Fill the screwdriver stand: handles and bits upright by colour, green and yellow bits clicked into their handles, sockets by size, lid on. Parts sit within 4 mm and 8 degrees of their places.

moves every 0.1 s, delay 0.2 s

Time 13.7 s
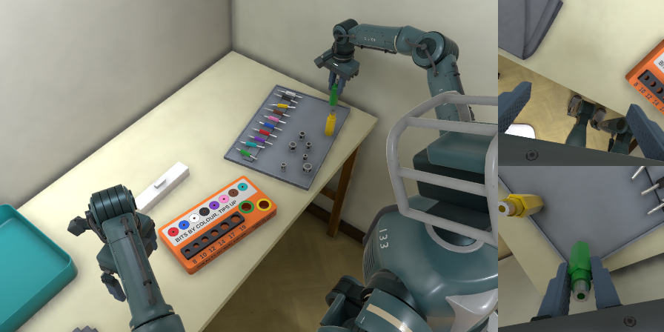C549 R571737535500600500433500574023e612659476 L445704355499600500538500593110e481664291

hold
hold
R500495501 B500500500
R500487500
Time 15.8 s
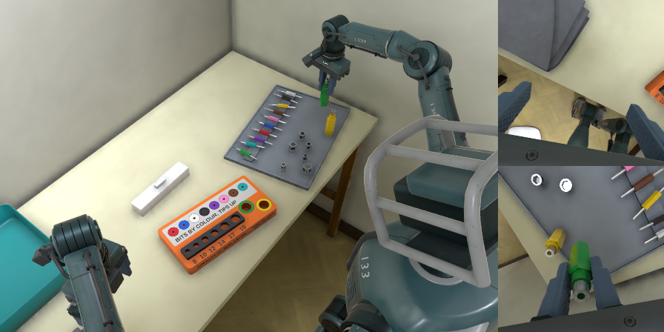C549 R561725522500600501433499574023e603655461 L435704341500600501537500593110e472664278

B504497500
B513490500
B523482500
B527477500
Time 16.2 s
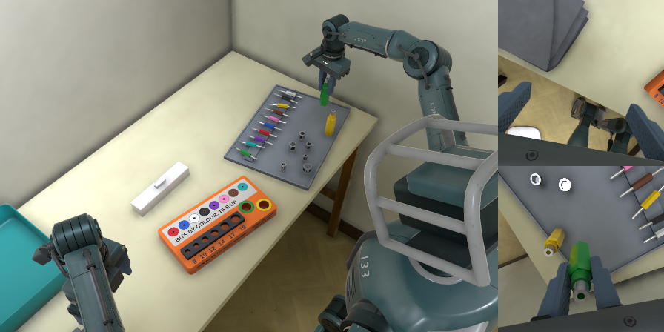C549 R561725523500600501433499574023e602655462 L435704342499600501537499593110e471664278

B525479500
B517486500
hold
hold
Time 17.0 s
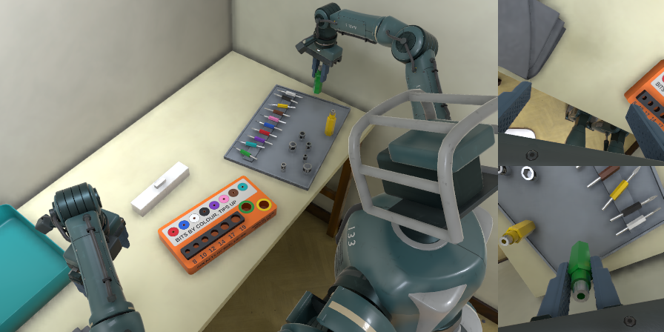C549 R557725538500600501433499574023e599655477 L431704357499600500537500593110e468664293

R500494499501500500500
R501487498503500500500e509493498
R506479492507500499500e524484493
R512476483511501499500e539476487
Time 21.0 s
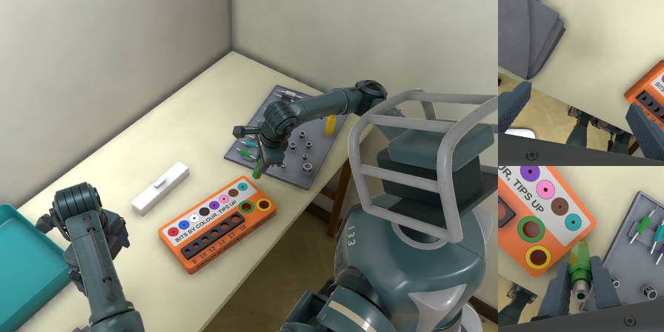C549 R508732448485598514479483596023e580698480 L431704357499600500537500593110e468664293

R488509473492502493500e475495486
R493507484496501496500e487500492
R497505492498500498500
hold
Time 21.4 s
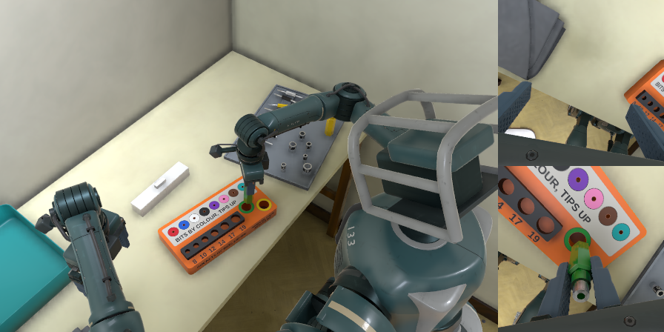C549 R501737433499600501481498598023e565694473 L431704357499600501538500593110e468664293

hold
hold
R499501501
R499502501
R499504502
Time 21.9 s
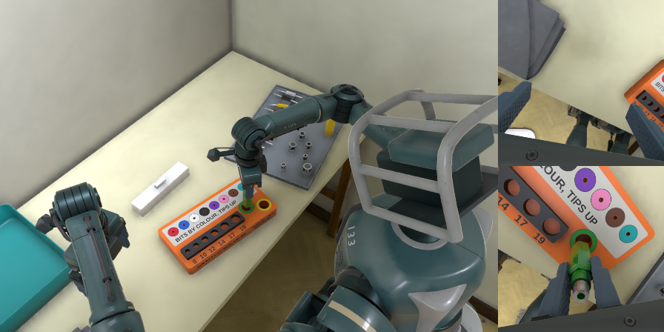C549 R501738432500600500481500598023e563695472 L431704357499600500537500593110e468664293

R498504503
R498504503
R499504501
R499505500
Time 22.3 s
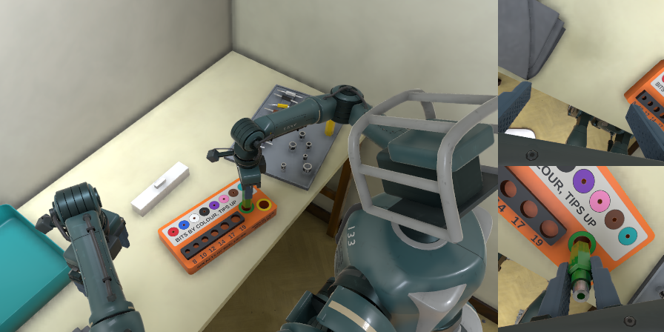C549 R500739433500600500481500598023e563695472 L431704357499600500537500593110e468664293

R500505500
R500505500
R500505500
R500505500
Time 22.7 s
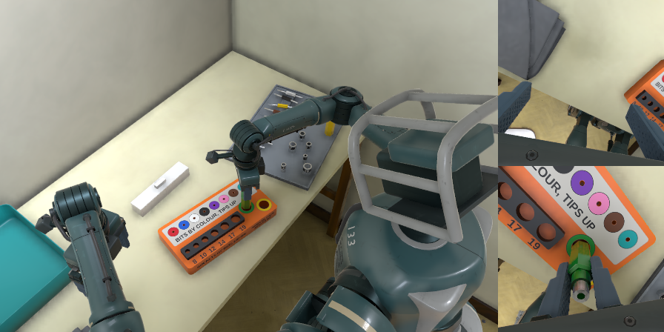C549 R500741433500600500481500598023e563696472 L431704357499600500537500593110e468664293

R500505500
R500505500
R500505500
R500505500
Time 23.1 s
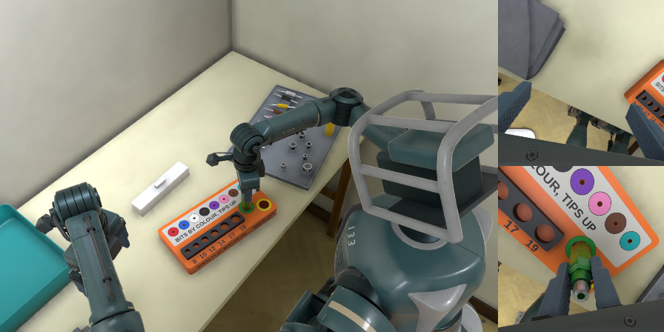C549 R500744433500600500481500598023e564697472 L431704357499600500538500593110e468664293

R500505500
R500505500
R500505500
R500506500
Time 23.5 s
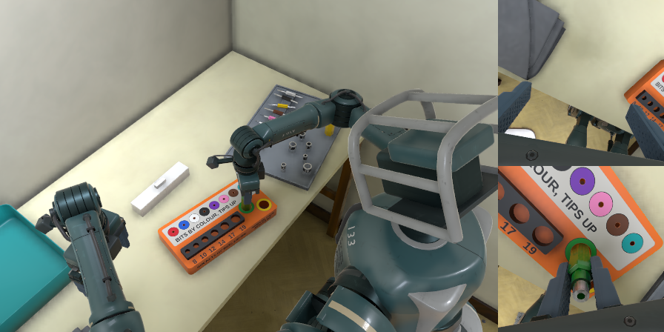C549 R500746433500600500481500598023e564699472 L431704357499600500538500593110e468664293

R500506500
R500504500500500499510
hold
R500501500500500500500
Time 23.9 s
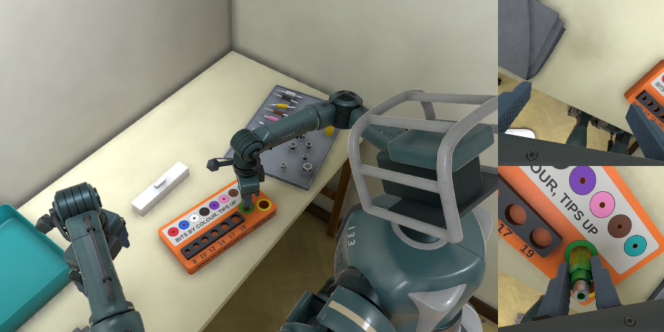C549 R500748433500600500481500598023e564700472 L431704357499600500538500593110e468664293

hold
hold
hold
R500494500
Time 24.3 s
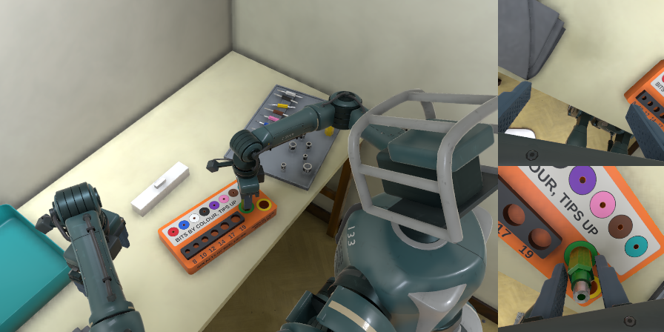C549 R500749433501600500481500598033e564700471 L431704357499600500538500593110e468664293

R500486500
R500474500
R503465503
R513467516500501500500
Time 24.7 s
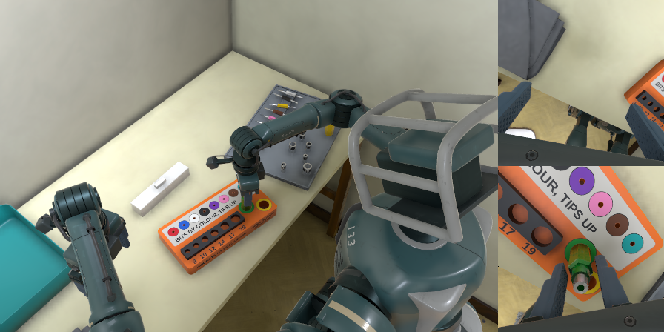C549 R500745433501600500481500598033e564699472 L431704357499600500538500593110e468664293

R526475530500503499509e529482518
R533483538500504498500
R535488541500505497500e541486518 Le500499500
R536492542500505497500e542485515
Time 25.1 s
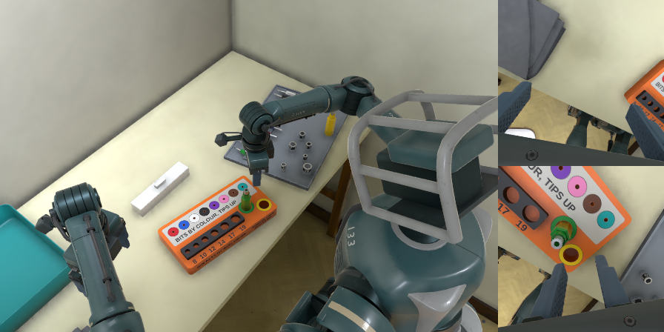C549 R507732442501600500484500599038e570691476 L431704357500600500537500593110e468665293

R536493542500506497500
R536494541500506497500
R536495541501506497500
R536496542501506497500
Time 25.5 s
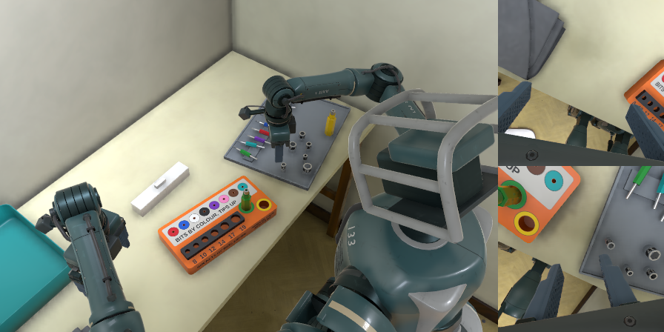C549 R523728461505600500492501600042e588686483 L431704357499600501538500593110e468664293

R536496542500505497500
R536497542500505497500
R537497542500506497500
R537498542500506497500
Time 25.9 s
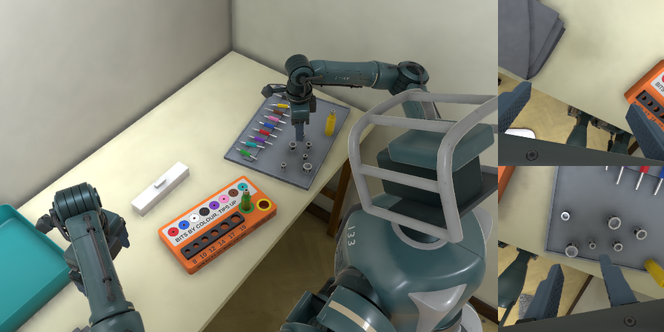C549 R538726479509600499500501600042e605686485 L431704357500600501538500593110e468664293

R536499542500506497500
R536501542501506497500
R535503541501505497500
R532507536500505497500
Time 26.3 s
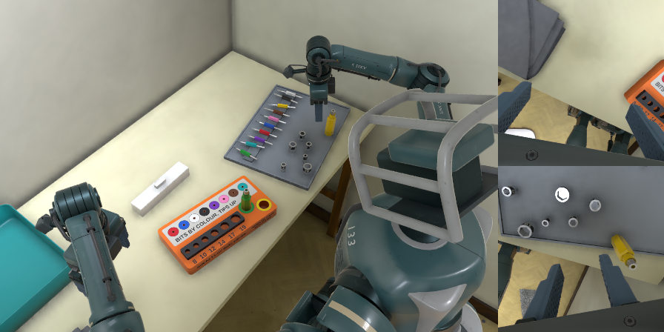C549 R554726498513599498510501600042e618687484 L431704357499600501537500593110e468664293

R526510530500505498500e510499497
R515512518500504498500
R505511506500503499500
R501508500
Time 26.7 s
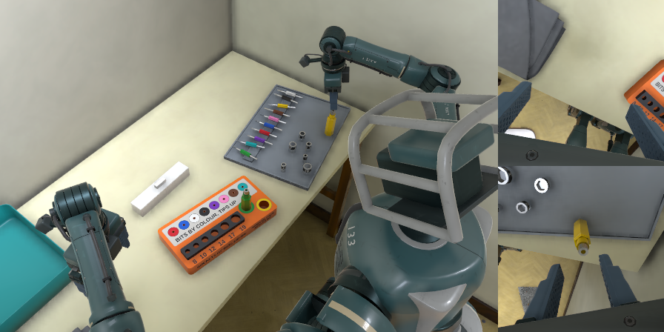C549 R567729512516599497517500598042e625687483 L431704357499600500538500593110e468664293

hold
hold
R499500500
R499501500
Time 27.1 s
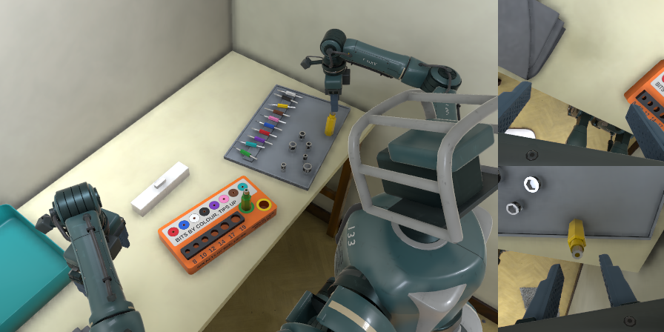C549 R568732513517599496519500598042e626688483 L431704357499600500537500593110e468664293

R499507499500501500500
R498514498500502499500
R499519498
R499522499
R500522500
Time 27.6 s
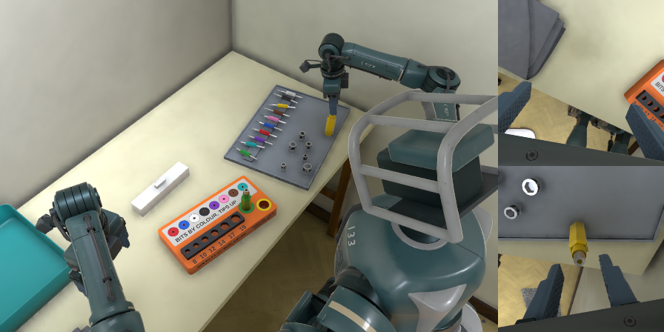C549 R567736512518598496521500598042e626689483 L431704357499600500538500593110e468664293

R500521500
R500519500
R500516500
R500509500
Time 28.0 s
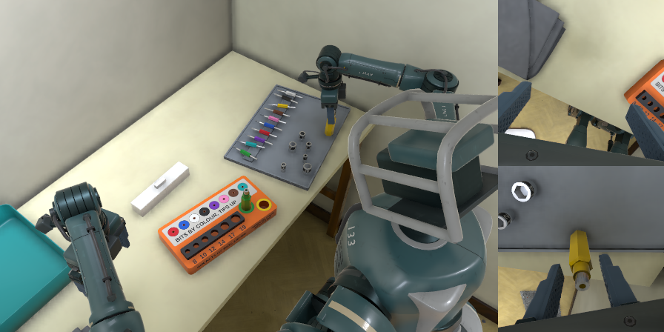C549 R567745512518598496521500598042e626691483 L431704357499600500538500593110e468664293

hold
hold
R500500500500500500460
R500500500500500500460
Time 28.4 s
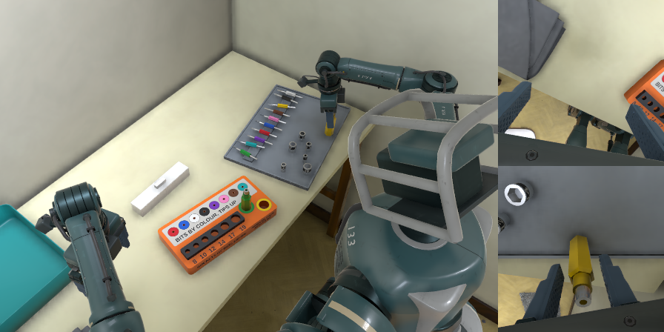C549 R567748512518598496521500598042e626692483 L431704357499600500538500593110e468664293

R500500500500500500463
hold
hold
hold
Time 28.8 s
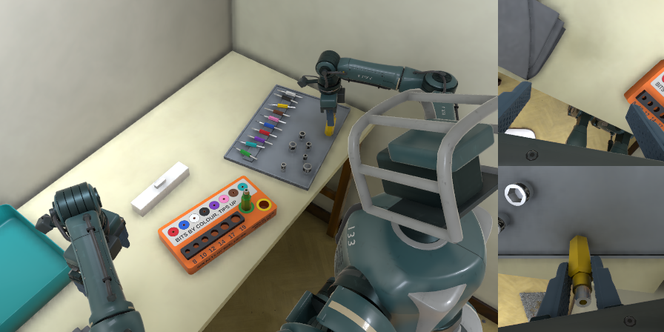C549 R567748512518598496521500598023e626692483 L431704357499600500538500593110e468664293

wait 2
R500494500
R499487498
R493480490
R486475481500499500500
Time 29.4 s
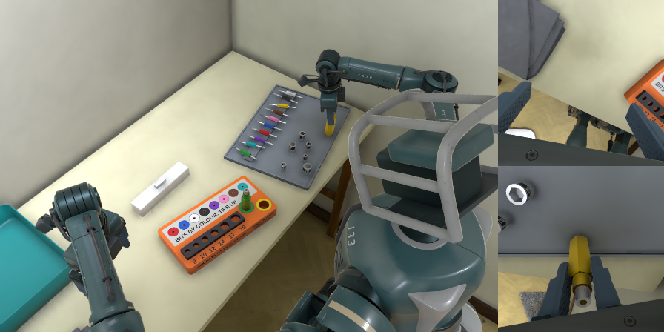C549 R567747512518598496521500598023e626692483 L431704357499600500538500593110e468664293

R478473471
R473475464500498500500
R471480459e480492504 Le500500500
R470483458499498500500
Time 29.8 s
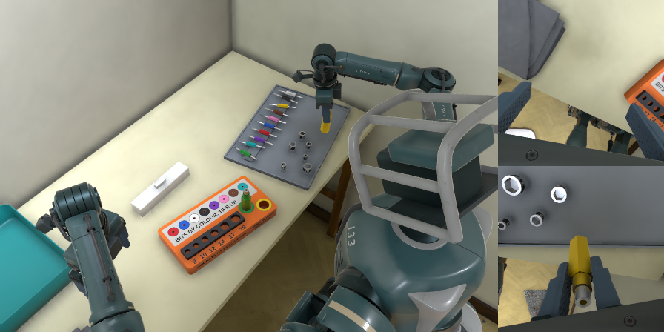C549 R560736502518598497520500598023e623690483 L431704357499600500537500593110e468664293

R469486458499498500500
R468489457500498500500e469491502
R468492456500498501500e469487501
R469493456500498501500e468484499
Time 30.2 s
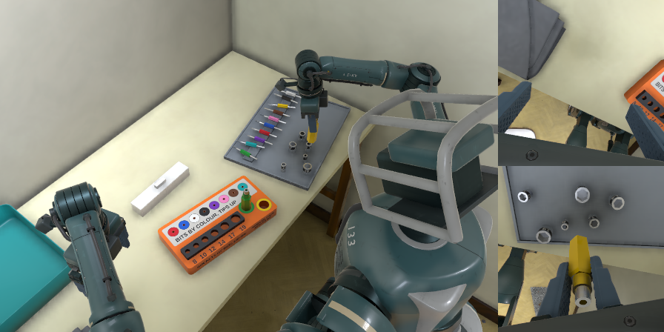C549 R547729484518598497516500599023e613687485 L431704357499600500537500593110e468664293

R469497456499498500500e464485497
R468500457499498500500
R468502457500498500500
R469505457500498500500
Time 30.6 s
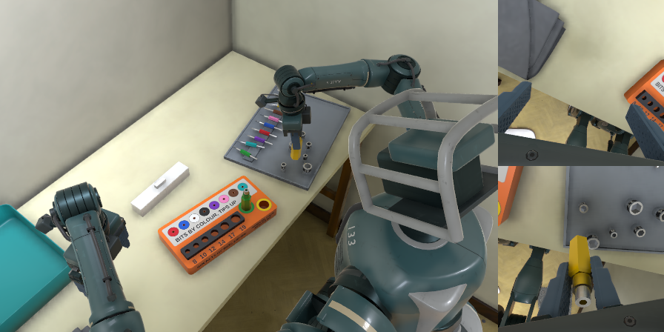C549 R533727464518598498513500599023e598681484 L431704357499600500537500593110e468664293

R469509457500498501500
R469514458500498501500
R474518464500498500500
R480520472500498500500
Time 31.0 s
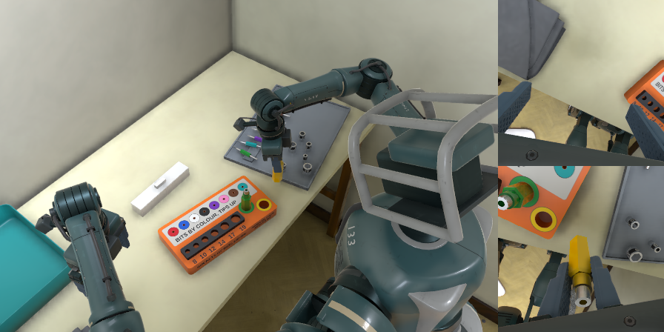C549 R519730445518598499510499599023e580681480 L431704357499600500537500593110e468664293

R489518484
R496514495499499501500
R499508500
hold
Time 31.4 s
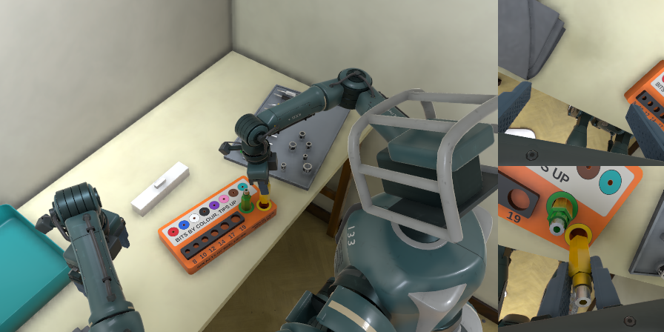C549 R512738435518598499508499600023e567684474 L431704357499600500538500593110e468664293

hold
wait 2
R500502500
R500504500e499497499
R500505500e500499500
